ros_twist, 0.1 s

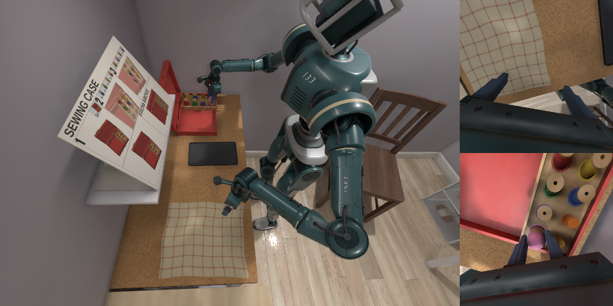R 435 -392 69, 14 9 -99, 49 -87 -1, 35. L 354 302 155, 15 -8 -98, -50 -87 0, 110. Base. Camera 431 633 949, -8 -57 -81, -100 5 7

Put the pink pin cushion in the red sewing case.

right_twist: {linear: {x: -0.001, y: 0.001, z: -0.022}, angular: {x: 0.00, y: 0.00, z: 0.00}}
right_gripper: {position: 0.000}
left_twist: {linear: {x: 0.000, y: 0.000, z: 0.000}, angular: {x: 0.00, y: 0.00, z: 0.00}}
left_gripper: {position: 0.110}
cmd_vel: {linear: {x: 0.000, y: 0.000}, angular: {z: 0.00}}
